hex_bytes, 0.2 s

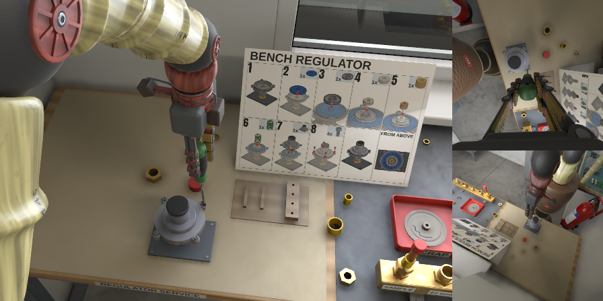R -48 698 521, 0 100 1, 27 -1 96, 30. Camera 950, 0 79 61, 100 -1 0

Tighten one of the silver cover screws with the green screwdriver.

8138137FC802802DAFD6A
